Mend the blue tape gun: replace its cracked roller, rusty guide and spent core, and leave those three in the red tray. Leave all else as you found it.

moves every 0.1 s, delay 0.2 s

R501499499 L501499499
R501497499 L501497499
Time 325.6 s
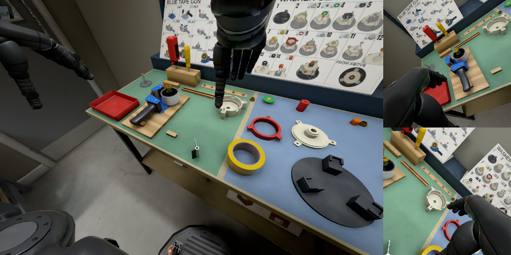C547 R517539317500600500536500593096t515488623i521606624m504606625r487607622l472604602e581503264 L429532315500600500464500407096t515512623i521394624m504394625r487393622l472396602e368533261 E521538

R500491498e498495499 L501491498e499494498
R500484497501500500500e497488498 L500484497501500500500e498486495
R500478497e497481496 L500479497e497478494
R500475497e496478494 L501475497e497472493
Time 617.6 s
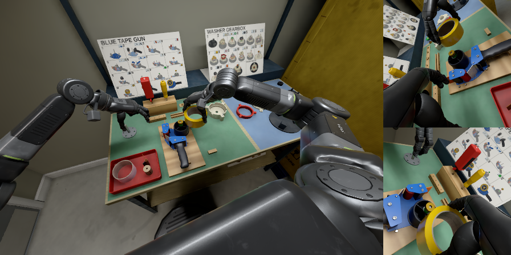C551 R502605355500600499425500566096t515490623i522606624m504605625r487601622l472599605e595572320 L441604341500600500416500446084t515503625i524403626m506403625r490460566l479461560e385574263 E478551

R478510499500508500500
R491510498500504500500
hold
hold
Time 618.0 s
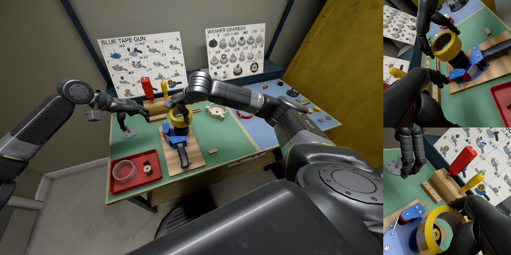C551 R487606355500600500440500580096t515490623i522606624m504605625r487601622l472599605e578577328 L442604340500600500416500446084t515503625i524403626m506403625r490460566l479461560e386574263 E478551

hold
hold
Rt497523502i495481504m502482501
hold
R501499499
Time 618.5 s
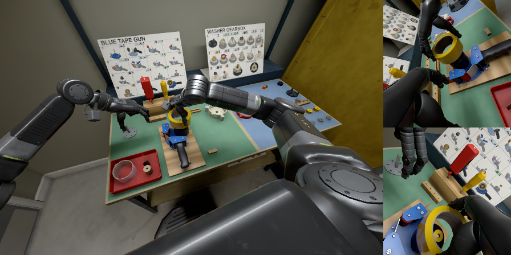C551 R486607355500600500441500581096t515490623i522606624m504605625r487601622l472599605e577578328 L442604340500600500416500446084t515503625i524403626m506403625r490460566l479461560e385574263 E478551

hold
hold
hold
R500504499501500501500
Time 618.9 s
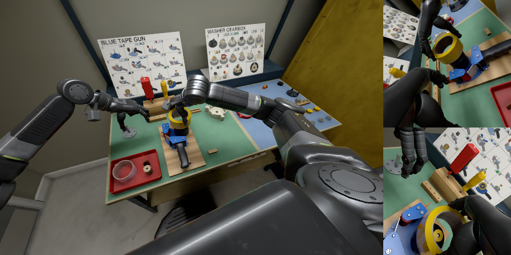C551 R486608355500600500441500581096t515490623i521606624m504605625r487601622l472599605e577578328 L442604340500600500416500446084t515503625i524403626m506403625r490460566l479461560e385574263 E478551

R500510498
R501513497501500502500t497522502r504491501
R501511498502500502500
R501507498
hold
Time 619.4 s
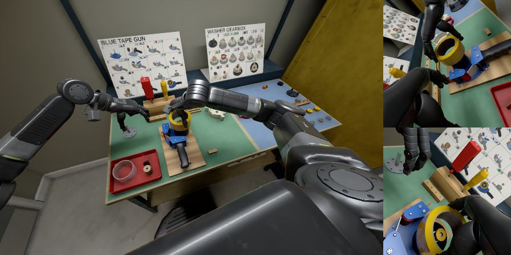C551 R486611355498600501441498581096t515490623i521606624m504605625r487601622l472599605e579580326 L442604340500600500416500446084t515503625i524403626m506403625r490460566l479461560e385574263 E478551

hold
hold
R500500499e500497502
R500502499
R500504500
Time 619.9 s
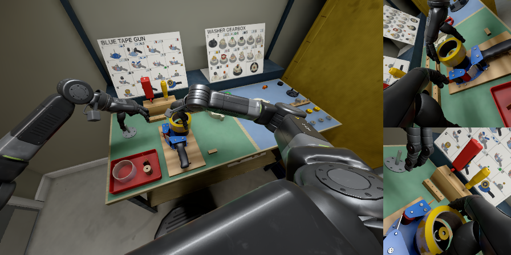C551 R486613354497600502441497581096t515490623i521606624m504605625r488601622l472599605e580581326 L442604340500600500416500446084t515503625i524403626m506403625r490460566l479461560e385574263 E478551

R499504499t497521502i495481504m502482501
R499504499
R500504499
R501504499
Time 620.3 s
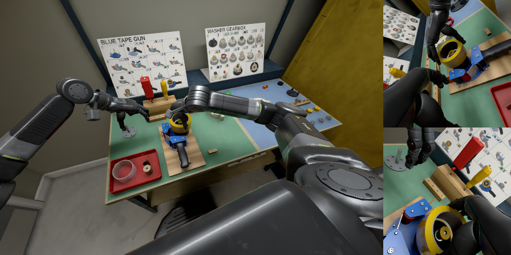C551 R486615355497600502441497581096t515490623i521606624m504605625r488601622l472599605e580581326 L442603340500600500416500446084t515503625i524403626m506403625r490460566l479461560e385574263 E478551

R501504499
hold
hold
hold
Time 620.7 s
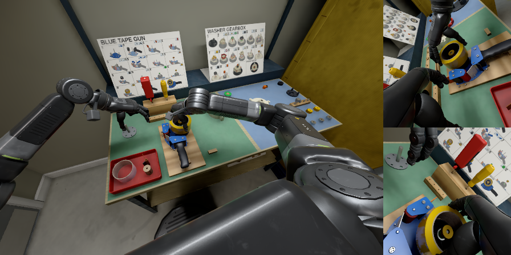C551 R486617355497600502441497581096t515490623i521606624m504604626r488601622l472599605e580582325 L442603340500600500416500446084t515503625i524403626m506403625r490460566l479461560e385574263 E478551

R499501499
R499509499
R499517499
R500520499500499500500
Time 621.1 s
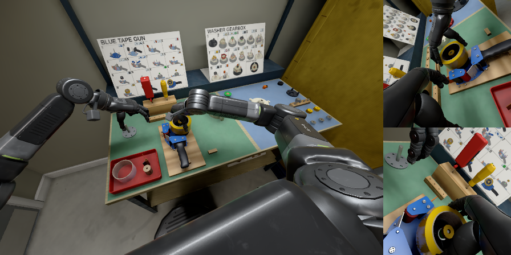C551 R486618355497600502441497581096t515490623i521605624m504604626r488601622l472599605e580582325 L442603340500600500416500446084t515503625i524403626m506403625r490460566l479461560e385574263 E478551

R500520499
R500520499
R499519499
R500518499t501530503i500483504m500488500r500496501
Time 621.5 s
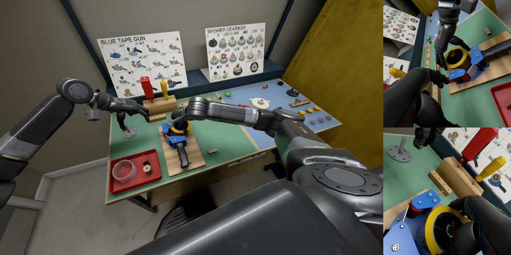C551 R486627355497600502440497580096t515489623i521605624m504604626r488601622l472599605e580585323 L442603340500600500416500446084t515503625i524403626m506403625r490460566l479461560e385574263 E478551

R500516499
hold
hold
hold
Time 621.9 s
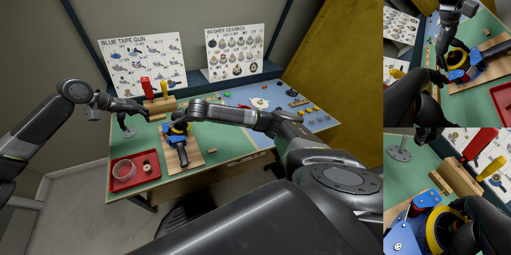C551 R485627356496600503440495580096t514489623i521605624m503604625r487601622l472599605e580587324 L441603341500600500416500446084t515503625i524403626m506403625r490460566l479461560e385574265 E478551

R500516499
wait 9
R500512499
R500509499
R500505500
R500502499
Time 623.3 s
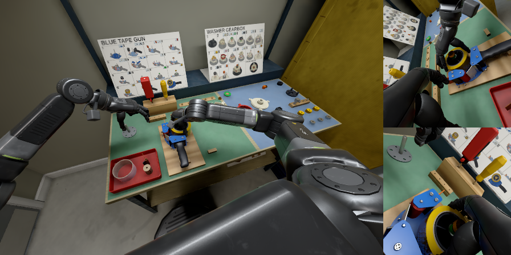C551 R485627356496600503440495580096t515490623i521605624m503604625r487602622l472599605e580587324 L441603341500600500416500446084t515503625i524403626m506403625r490460566l479461560e385574265 E478551

R500499499
R500496499
hold
hold
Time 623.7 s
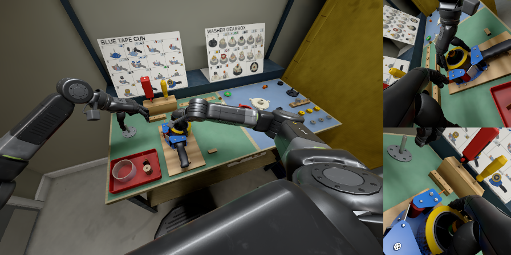C551 R486627355497600502440496580096t515490623i522605624m503604625r487602622l472599605e580586323 L441603341500600500416500446084t515503625i524403626m506403625r490460566l479461560e385574264 E478551

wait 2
R499498499t500522503i499487504m500490501r500497501
Rt500507501i500496501m500497500r500499500
Rt500499500i500500499m500501500r500501500
Ri500500499m500501500r500501500l500501499
R499498500t500498500i500501499m500501500r500502500l500502499
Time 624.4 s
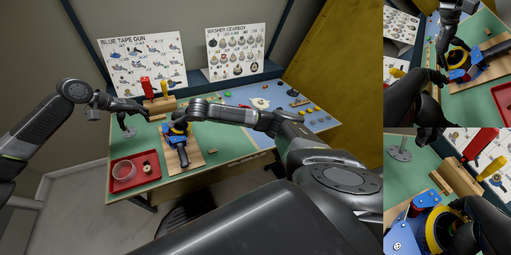C551 R486627354497600502440496580096t515490623i522607624m503605625r487602622l472599605e580586323 L442603340500600500416500446084t515503625i524403626m506403625r490460566l479461560e385574263 E478551

Rt500499500i500503499m500502499r500502500l500503499
Rt500496499i500506497m500505498r500507498l500506496
Rt500490494i499511493m500510494r501511495l500511492
Rt503486491i499512492m501511493r501511494l500511492
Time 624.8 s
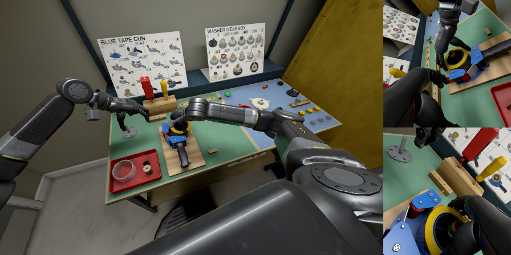C551 R486626355497600502440497580096t515485622i522608623m503607625r487605622l471602604e580586323 L442603340500600500416500446084t515503625i524403626m506403625r490460566l479461560e385574263 E478551

Rt498492494i499507495m501507495r501509495
Rt498498498i500502499l500505496
Rt497502500i500498502l500504497
Rt501502501
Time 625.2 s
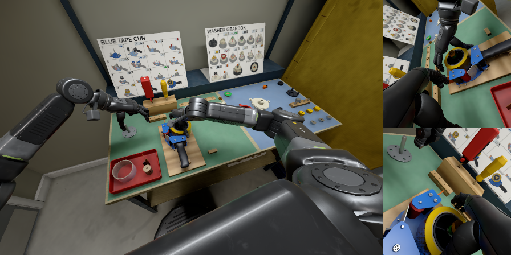C551 R486627355497600502440497580096t516473615i521620615m504618618r488617616l473609599e580586323 L442603340500600500416500446084t515503625i524403626m506403625r490460566l479461560e385574263 E478551

Rl499504497
Rl499503497
hold
hold
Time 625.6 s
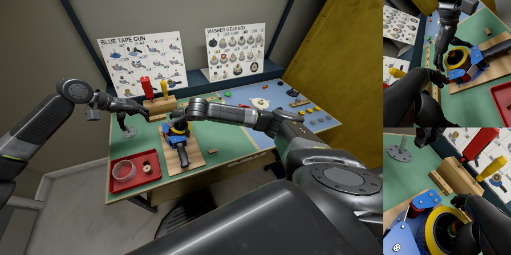C551 R486627355497600502440497580096t515475616i521618617m504618618r488619615l472613596e580586323 L442603340500600500416500446084t515503625i524403626m506403625r490460566l479461560e385574263 E478551

R501488499
R501477499
R500466499
R500463499
